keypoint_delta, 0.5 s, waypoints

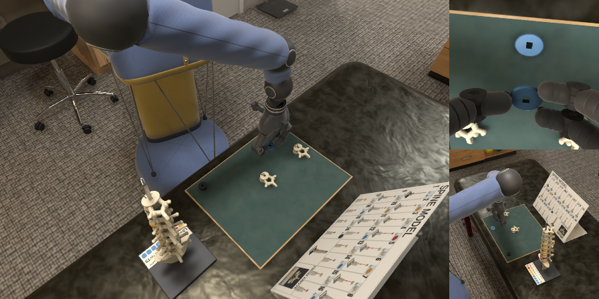R 131 823 642, 0 100 -1, 72 0 69, 24, tips 0 -24 159, 15 23 160, -15 23 160. Base. Camera 1551, -2 79 61, 100 3 0

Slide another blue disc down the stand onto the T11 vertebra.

R489478484510501510489501490t500504498i500497499m500496499 B500500500
